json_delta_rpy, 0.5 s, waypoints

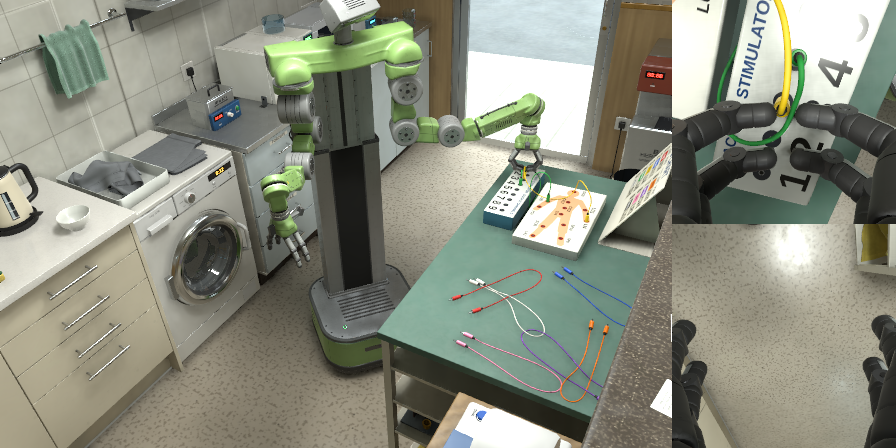R 397 -341 912, -2 3 -100, 87 48 0, 126, tips 18 -74 147, 18 74 147, -18 74 147, -18 -74 147. L 221 621 889, 17 -11 -98, -56 -83 0, 12, tips 18 15 129, 18 -13 129, -18 -12 129, -18 13 129. Base. Camera 1975 -508 2111, -80 17 -57, 27 96 -9

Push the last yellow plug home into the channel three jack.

{"right": {"position": {"x": 0.2, "y": -0.3, "z": -0.2}, "thumb": {"thumb_x": 0.0, "thumb_y": 0.1, "thumb_z": 0.0}, "index": {"index_x": 0.0, "index_y": -0.1, "index_z": 0.0}, "middle": {"middle_x": 0.0, "middle_y": -0.1, "middle_z": 0.0}, "ring": {"ring_x": 0.0, "ring_y": 0.1, "ring_z": 0.0}}, "left": {"position": {"x": 0.2, "y": 0.2, "z": 0.3}, "rotation": {"roll": 0.0, "pitch": -0.2, "yaw": 0.0}, "grip": 0.07, "thumb": {"thumb_x": 0.0, "thumb_y": -0.7, "thumb_z": 0.7}, "index": {"index_x": 0.0, "index_y": 0.1, "index_z": 1.5}, "middle": {"middle_x": 0.0, "middle_y": -0.4, "middle_z": 1.5}, "ring": {"ring_x": 0.0, "ring_y": 0.0, "ring_z": 1.5}}}
